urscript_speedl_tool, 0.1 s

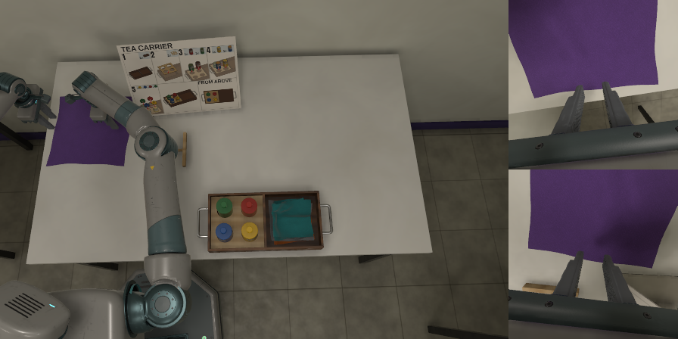R -528 1333 641, 0 100 0, 0 0 100, 35. L -771 1334 640, 0 100 0, 1 0 -100, 33. Base. Camera 1417, 0 95 32, 100 0 0

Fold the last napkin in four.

speedl(in_tool([0.000, 0.000, 0.110, 0.00, 0.00, 0.00]), a=5) # right
rq_move(185) # right
speedl(in_tool([0.010, 0.001, 0.109, 0.00, 0.00, 0.00]), a=5) # left
rq_move(189) # left
set_base([0.000, 0.000, 0.00])
